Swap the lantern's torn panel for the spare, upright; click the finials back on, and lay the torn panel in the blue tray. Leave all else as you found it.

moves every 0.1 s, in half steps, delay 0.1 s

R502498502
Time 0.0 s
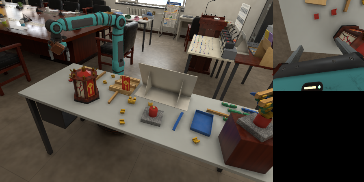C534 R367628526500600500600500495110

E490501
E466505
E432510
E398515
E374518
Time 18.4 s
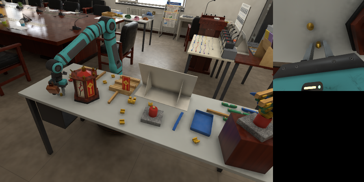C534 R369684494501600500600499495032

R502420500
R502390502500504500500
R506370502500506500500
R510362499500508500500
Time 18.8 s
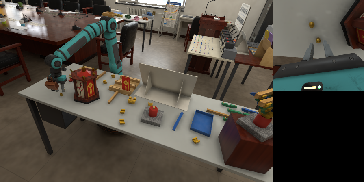C534 R370673494500600500600500494032

R522362495500508500500
R533364491500508500500
R551372487500508500500
R571382482500508500500
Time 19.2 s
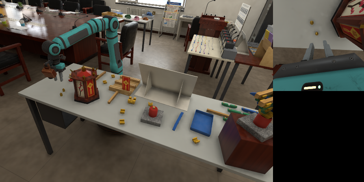C534 R372650493500600500599500489032

R592402477500508500500
R609424472500508500500
R623450468500508500500
R630468465500508498500
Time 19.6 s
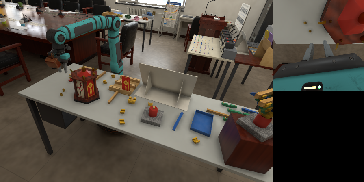C534 R387632489500600500599500485032

R632480467500506498500
R630488466500506498500
R616492469500506498500
R589498476500506498500
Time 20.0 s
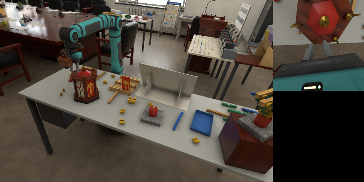C534 R409627483500600500598500480032

R556500486
R529500494
hold
hold
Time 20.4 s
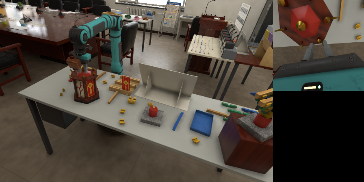C534 R421627479500600500598500478032

hold
R500520502
R500540502
R500552502
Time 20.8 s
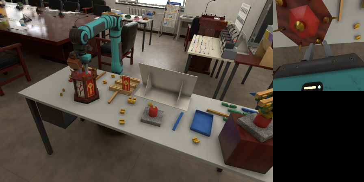C534 R422629479500600500598500478032

R500542502
R500526502
hold
R500502502
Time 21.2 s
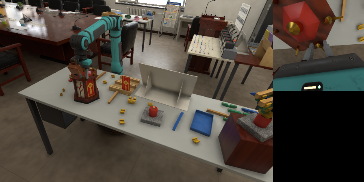C534 R422636479500600500598500478032

hold
R500498502500500500468
hold
hold
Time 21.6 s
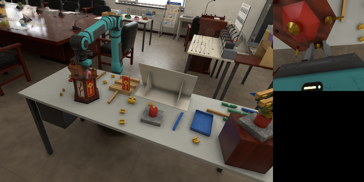C534 R421636479500600500598500478019

hold
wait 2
R505498503500484500500
R509498504500470500500
R511496506500458500500
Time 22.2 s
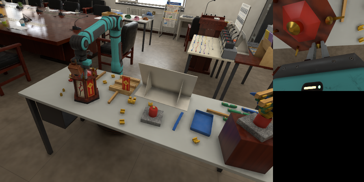C534 R422636479500600500598500482017

R513494506500454500500
R508490503500454500500
R502488502500454500500
R494486500500454500500
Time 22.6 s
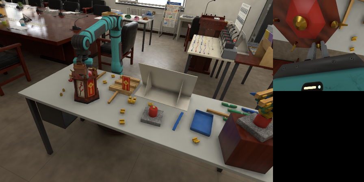C534 R423635479500600500600500510017

R488486498500458500500
R490490500500470500500
hold
R499496502
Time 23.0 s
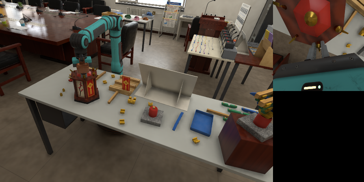C534 R422634479500600500595500532017

hold
hold
R497474501500502500500
R490454503500504500500
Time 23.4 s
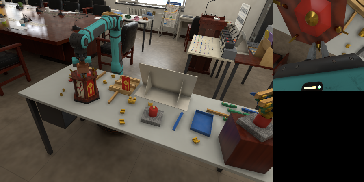C534 R421634479500600500594500533017

R461446508498508499500
R430460514500512500500
R396486516500514500500
R379508520500516500500
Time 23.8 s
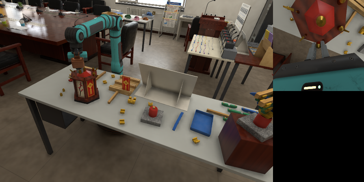C534 R414626480501600500596499528017

R372528520499516502500
R375542522500518502500
R383560519502518502500
R395578518502518502500
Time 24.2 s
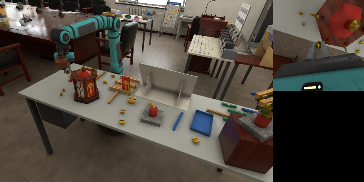C534 R392631483501600500598499518017

R411594513500516502500
R427608514500516502500
R447620510500516502500
R461626509500518502500
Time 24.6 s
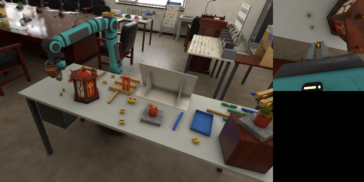C534 R376648485501600500600499508017

R476630506500516502500
R484630505500516502500
R494616504500512500500
R500598502498508500500
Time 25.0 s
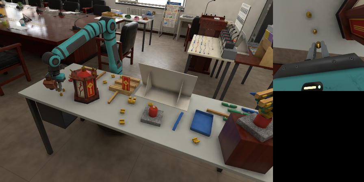C534 R371671486500600500600500498017

R502568502498504500500
R502542502
R502520502
hold
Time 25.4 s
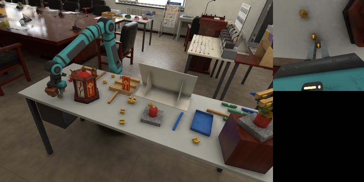C534 R371684486500600500600500495017

hold
R502500502500500500515
hold
hold
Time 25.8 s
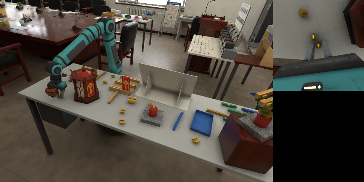C534 R371684486500600500600500495032

hold
R502492502
R502472500
R500446500500496500500
R500412500500488500500
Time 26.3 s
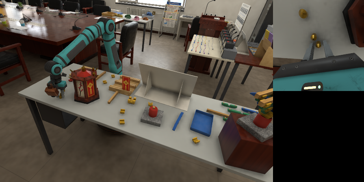C534 R371682486500600500600500495032

R502388502500480500500
R506372502500472502500
R510368500500470500500
R516370497500470500500
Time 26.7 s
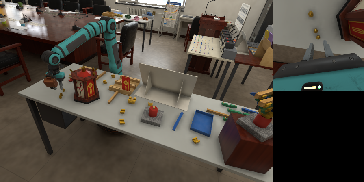C534 R371664486500600500600500508032

R522372496500470500500
R535376493500470500500
R551384488500470500500
R575406481500470500500
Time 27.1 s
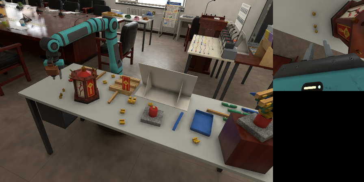C534 R375641485500600500597500526032

R597430476500470500500
R613456478500470500500
R623474482501470498500
R629484497501470498500
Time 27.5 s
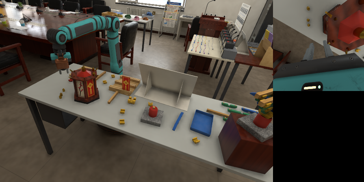C534 R392630481500600500590501543032

R630486510501470498500
R627488528500470500500
R624488540498470499500
R618490551498470499500
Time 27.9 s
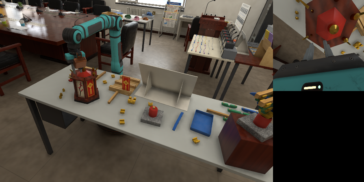C534 R414628483499600500581500559032

R608490553500472497500
R586496544501478498500
R562502533501484499500
R535502518
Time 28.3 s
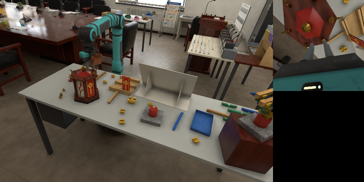C534 R432626491500600500570500571032

hold
R504498504
hold
hold
R499518501
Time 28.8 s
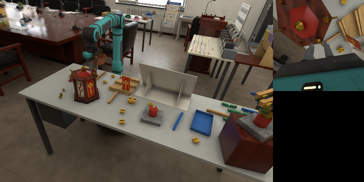C534 R435627492500600500568500573032

R500540500
R500550500
R501544501
R500524503
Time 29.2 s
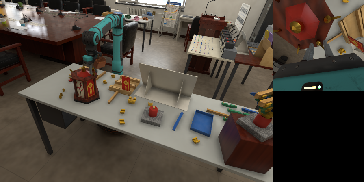C534 R435634492500600500568500573032

R500512503
hold
hold
R501498501500498500468
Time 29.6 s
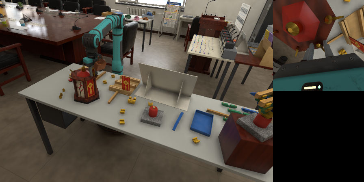C534 R435636492500600500568500573032

hold
hold
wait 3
R500498506500486500500
R501496510500470500500
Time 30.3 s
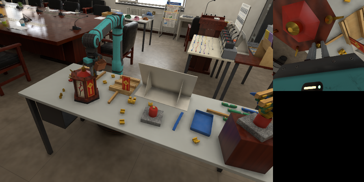C534 R435636492500600500568500574017

R504496513500458500500
R506494513500454500500
R504490509500454500500
R500488504500454500500
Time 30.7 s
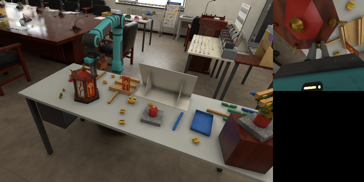C534 R435636493500600500551500586017

R497488495500454500500
R495486489500458500500
R497490491500470500500
hold
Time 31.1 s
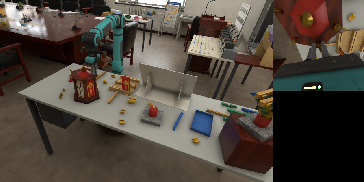C534 R435634493500600500525500597017

hold
hold
hold
R500472502500506500500
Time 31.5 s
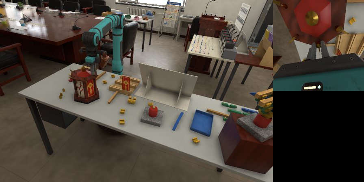C534 R435634492500600500519500598017

R494448503500512500500
R473424505500522500500
R446422508500532500500
R416440511500540500500
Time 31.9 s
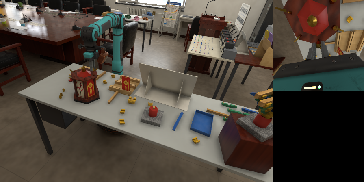C534 R432625493500600500527500596017

R396464516500544500500
R383490519500546500500
R380504518501546502500
R380518519501544502500
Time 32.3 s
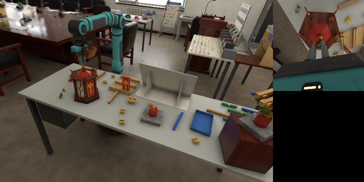C534 R414619495501600500552500586017

R382526517501544502500
R386536518500544503500
R389546519500544503500
R395558517500544503500
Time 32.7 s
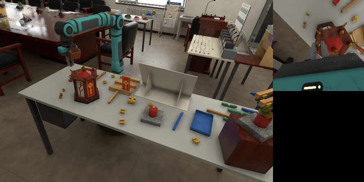C534 R393624498501600500573499568017

R405570515502544501500
R417584512502546501500
R430596511499544502500
R444606510499544502500
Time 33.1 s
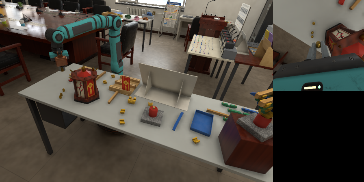C534 R377637500501600500589499546017

R456612508499544502500
R470616505499544502500
R479618506499544502500
R488618505500544502500
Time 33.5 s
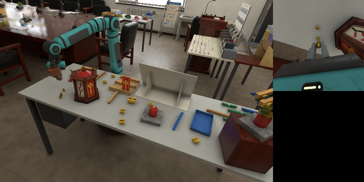C534 R369657501500600500598500521017

R495618503500542500500
R502604502500532500500
R504586502500520500500
R502560502
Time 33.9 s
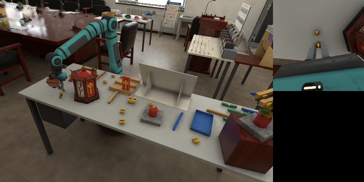C534 R368677501501600500600499497017

R502538502
R502518502
hold
hold
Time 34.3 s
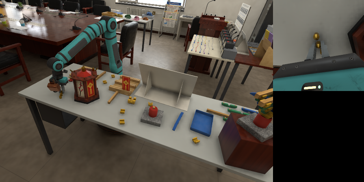C534 R368684501500600500600500495017

R502500500500500500515
hold
hold
hold
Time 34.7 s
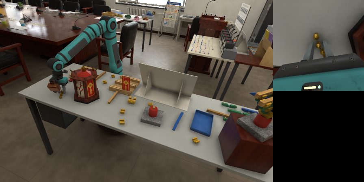C534 R368685501500600500600500495032

R502492502
R502470502
R502440502
R500402502500504500500
R502376502500506500500
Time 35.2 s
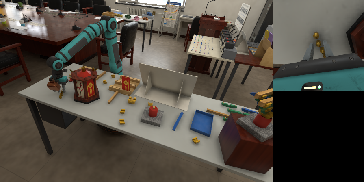C534 R368681501500600500600500495032

R504362502500508500500
R508360501500508500500
R518360505500508500500
R531364505500508500500
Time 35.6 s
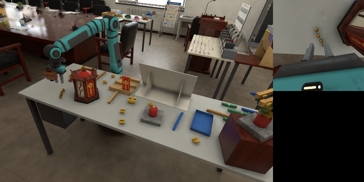C534 R368659501500600500600500491032

R549372509500508500500
R568380512500508500500
R591400517500508500500
R611422517500508500500
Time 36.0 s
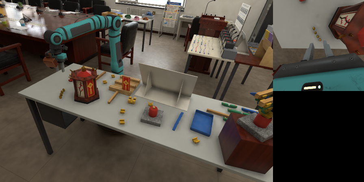C534 R375636502500600500599500486032

R626452519500508500500
R633474523500508500500
R638490522500508500500
R639500522500508498500
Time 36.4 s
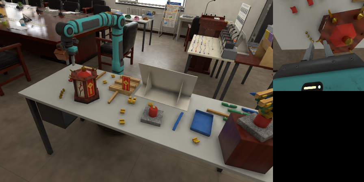C534 R396625505499600500598501481032

R637504521500508498500
R629506521500508498500
R606506517
R577506512500504498500
